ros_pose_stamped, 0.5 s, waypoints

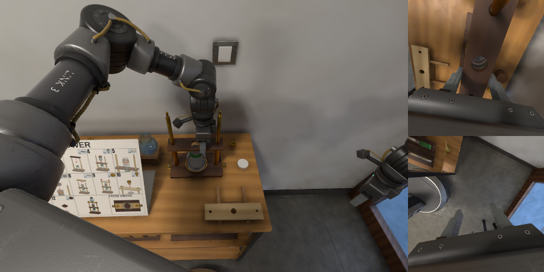R 561 -358 123, 0 0 -100, 84 -54 0, 62. L 553 199 159, 0 0 -100, 92 38 0, 57. Base. Head 21 49. Camera 122 28 744, 61 23 -76, 36 -93 0
right_pose: {position: {x: 0.5613, y: -0.3582, z: 0.1228}, orientation: {x: 0.878, y: 0.478, z: 0.001, w: 0.002}}
right_gripper: {position: 0.0622}
left_pose: {position: {x: 0.5530, y: 0.1992, z: 0.1594}, orientation: {x: -0.555, y: -0.832, z: -0.002, w: 0.000}}
left_gripper: {position: 0.0571}
base: {forward: 0.0000, left: 0.0000, turn_left: 0.000}
head: {pan: 0.368, tilt: 0.862}

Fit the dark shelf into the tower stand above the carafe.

right_pose: {position: {x: 0.5617, y: -0.3582, z: 0.1225}, orientation: {x: 0.878, y: 0.478, z: 0.001, w: 0.002}}
left_pose: {position: {x: 0.5531, y: 0.1990, z: 0.1576}, orientation: {x: -0.552, y: -0.834, z: -0.002, w: 0.001}}
left_gripper: {position: 0.0801}
